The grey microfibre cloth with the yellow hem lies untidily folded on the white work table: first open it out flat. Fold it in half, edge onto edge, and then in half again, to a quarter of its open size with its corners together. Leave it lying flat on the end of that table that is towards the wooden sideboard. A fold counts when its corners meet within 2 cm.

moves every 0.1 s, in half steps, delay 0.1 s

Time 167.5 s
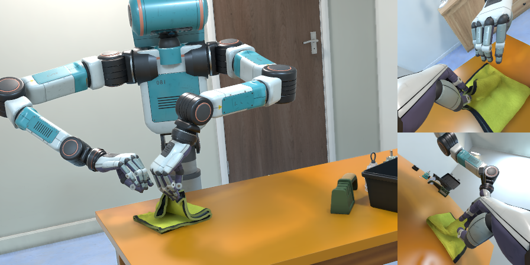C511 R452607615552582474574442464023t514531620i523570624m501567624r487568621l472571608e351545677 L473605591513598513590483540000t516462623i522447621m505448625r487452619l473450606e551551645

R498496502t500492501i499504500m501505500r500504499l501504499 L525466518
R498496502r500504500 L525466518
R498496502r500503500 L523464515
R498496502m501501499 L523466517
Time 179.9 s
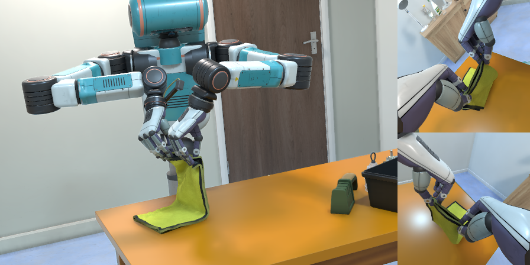C511 R472588621542590489442517420000t515541623i521555621m504550624r487548620l472550606e385543645 L486587601517598509598483508000t517462623i522447621m505448625r487452619l473450606e562544649

R477526485 L477528483
R471530483 L474532480
R471532483 L474534480e468506487
R471534483 L473534482e470508489
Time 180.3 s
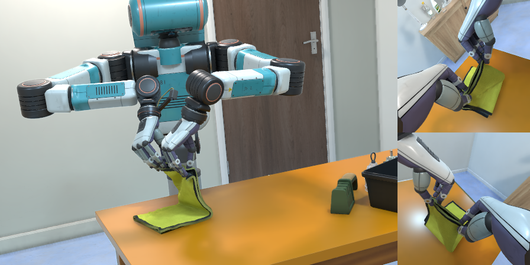C511 R466595617542590489442517420000t515541623i521555621m504550624r487548620l472550606e380545648 L480594597517598509598482508000t517462623i522447621m505448625r487452619l473450606e556547647

R471536481 L474532480
R471534481 L472534479
R471534483 L472534479
R471534483 L475534482
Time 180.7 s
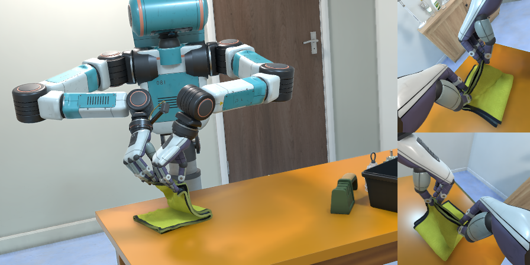C511 R460603613542590489442517420000t515541623i521555621m504550624r487548620l472550606e375548652 L474602592517598509598483508000t517462623i522447621m505448625r487452619l473450606e548549644

R475530484 L477530483
R482522490 L483522486
R487514493 L490512492
R494506499 L495506497
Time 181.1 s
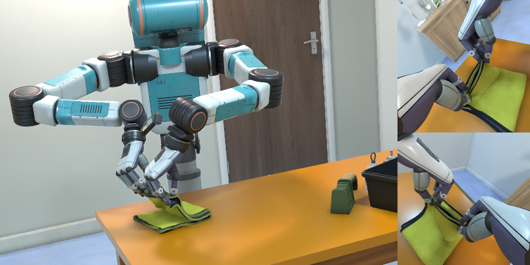C511 R455609610542590489442517420000t515541623i521555621m504549624r487548620l472550606e371551656 L470608589517598509598482508000t517462623i522447621m505448625r487452619l473450606e541553642

hold
hold
hold
R503494505 L505492503
R508488508 L511484506
